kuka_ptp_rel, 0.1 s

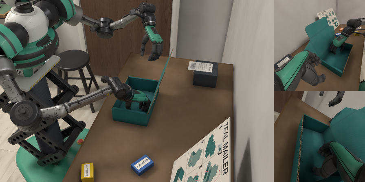R joints 63 34 -60 90 73 -61 -19, 545 -46 17, 0 0 -100, 46 89 0, 50, tips 14 14 124, 21 79 125, 4 79 125, -12 79 122, -27 82 109. L joints 45 37 -13 101 74 -90 7, 520 179 157, -22 -36 -91, -86 51 0, 40, tips 15 -20 124, 21 -74 125, 4 -74 126, -13 -75 122, -27 -77 109. Torso joints 227. Base. Camera 870 -901 861, -27 73 -63, 94 33 -2

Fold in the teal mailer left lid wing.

R: GRIP(50.5)
L: GRIP(39.7)
